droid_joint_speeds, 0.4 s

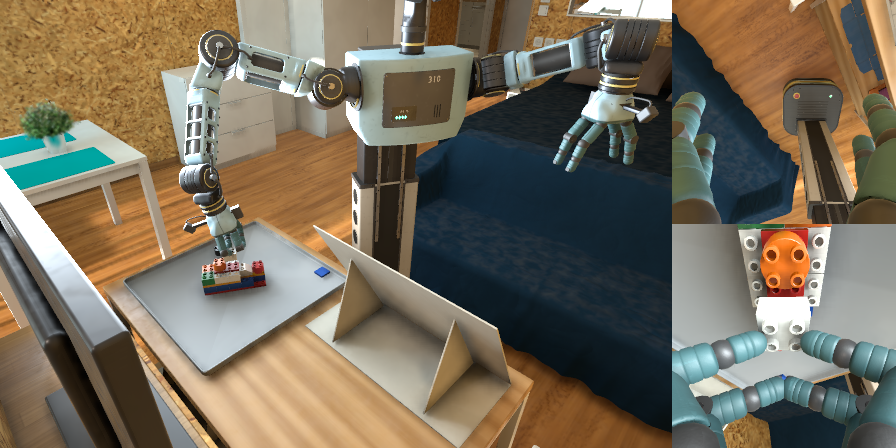R joints 21 116 -73 105 -47 44 -32, 228 -516 107, 1 27 -96, -100 2 0, 20, tips 19 -18 109, 19 18 109, -19 5 108, -19 -5 108. L joints 119 42 -103 85 -70 98 -47, 508 214 393, 0 0 -100, 0 -100 0, 112, tips 19 66 131, 19 -66 131, -19 -66 131, -19 66 131. Torso joints 772. Base. Camera 1164 -471 733, -83 19 -52, 23 97 -2

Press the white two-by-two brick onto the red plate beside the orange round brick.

[-0.01, -0.02, -0.01, -0.01, -0.01, -0.02, 0.00, 0.95, 0.000, 0.000, 0.000, 0.000, 0.000, 0.000, 0.000, 0.000, 0.000, 0.000, 0.000, 0.000, 0.00, 0.00, 0.00, 0.00, 0.00, 0.00, 0.00, 0.00, 0.000, 0.000, 0.000, 0.000, 0.000, 0.000, 0.000, 0.000, 0.000, 0.000, 0.000, 0.000, 0.000, 0.000, 0.000, 0.000]
